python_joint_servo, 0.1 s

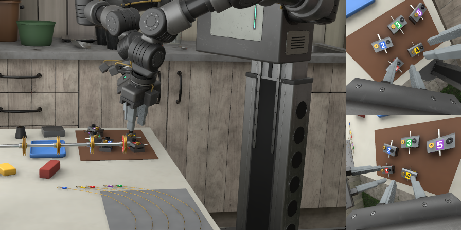R joints 83 22 -95 108 -59 -24 3, 525 -31 77, 29 38 -88, -18 -88 -44, 39. L joints 101 8 -128 79 -39 28 -89, 571 45 72, -11 -30 -95, -97 -18 17, 34. Torso joints 678. Base. Camera 1544 1212 443, -67 -71 -22, -73 68 4
right.servo_j([1.442, 0.380, -1.655, 1.885, -1.037, -0.410, 0.052])
right.gripper.move(0.039)
left.servo_j([1.758, 0.132, -2.228, 1.377, -0.687, 0.483, -1.553])
left.gripper.move(0.034)
torso.move(0.678)
base.move(0.000, 0.000, 0.000)

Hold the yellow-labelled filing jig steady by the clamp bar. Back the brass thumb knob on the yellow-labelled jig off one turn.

right.servo_j([1.357, 0.449, -1.585, 1.951, -1.007, -0.498, 0.499])
left.servo_j([1.779, 0.062, -2.242, 1.381, -0.731, 0.448, -1.952])
